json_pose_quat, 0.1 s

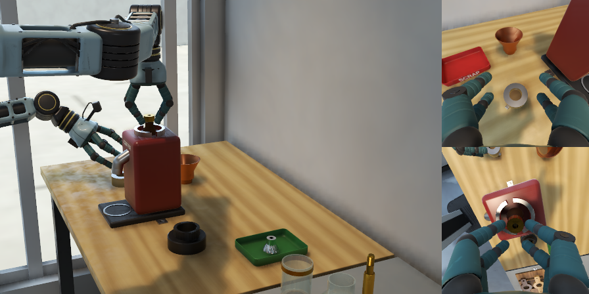R 534 -29 244, 0 0 -100, 91 -43 0, 28, tips 18 -22 130, 19 22 131, -19 18 129, -19 -18 129. L 545 192 86, 66 -47 -59, -58 -82 0, 72, tips 19 44 131, 19 -44 131, -19 -45 131, -19 44 131. Base. Camera -90 -1253 642, 53 78 -33, 83 -56 1
{"right": {"position": [0.534, -0.029, 0.244], "rotation": [0.002, 0.844, 0.536, -0.001], "gripper": 0.028, "thumb": [0.018, -0.022, 0.130], "index": [0.019, 0.022, 0.131], "middle": [-0.019, 0.018, 0.129], "ring": [-0.019, -0.018, 0.129]}, "left": {"position": [0.545, 0.192, 0.086], "rotation": [0.139, 0.848, -0.270, 0.434], "gripper": 0.072, "thumb": [0.019, 0.044, 0.131], "index": [0.019, -0.044, 0.131], "middle": [-0.019, -0.045, 0.131], "ring": [-0.019, 0.044, 0.131]}, "base": [0.000, 0.000, 0.000]}

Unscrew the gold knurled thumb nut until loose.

{"right": {"position": [0.525, -0.021, 0.244], "rotation": [0.001, 0.967, 0.253, -0.002], "gripper": 0.029, "thumb": [0.018, -0.023, 0.131], "index": [0.019, 0.023, 0.131], "middle": [-0.019, 0.022, 0.130], "ring": [-0.019, -0.023, 0.131]}}
